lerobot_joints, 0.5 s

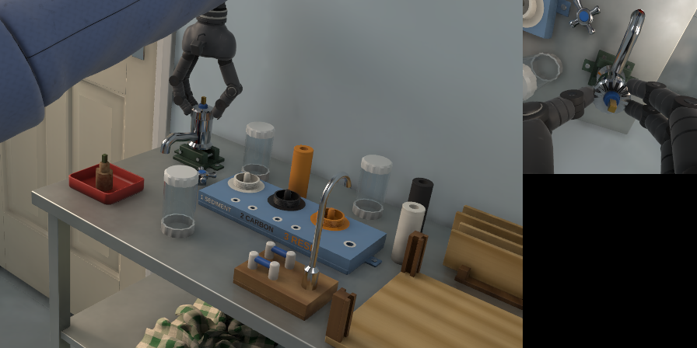R joints 111 10 -112 74 -79 25 46, 894 16 940, 0 0 -100, -28 96 0, 37, tips 0 -30 176, 15 29 178, -15 30 178. Torso joints 558. Camera -181 -831 1425, 77 49 -42, 58 -81 11
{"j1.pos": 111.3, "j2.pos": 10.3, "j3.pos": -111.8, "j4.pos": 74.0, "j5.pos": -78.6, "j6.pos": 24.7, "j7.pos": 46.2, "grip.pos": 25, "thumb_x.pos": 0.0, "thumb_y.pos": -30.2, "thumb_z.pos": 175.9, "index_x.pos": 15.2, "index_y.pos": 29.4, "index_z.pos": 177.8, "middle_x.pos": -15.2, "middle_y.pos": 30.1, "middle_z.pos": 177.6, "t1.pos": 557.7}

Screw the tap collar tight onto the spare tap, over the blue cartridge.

{"j1.pos": 107.7, "j2.pos": 11.0, "j3.pos": -105.2, "j4.pos": 72.4, "j5.pos": -84.3, "j6.pos": 19.9, "j7.pos": 99.8, "grip.pos": 15, "thumb_x.pos": 0.0, "thumb_y.pos": 3.4, "thumb_z.pos": 161.1, "index_x.pos": 15.2, "index_y.pos": 0.0, "index_z.pos": 167.1, "middle_x.pos": -15.2, "middle_y.pos": 3.1, "middle_z.pos": 168.2, "t1.pos": 558.9}
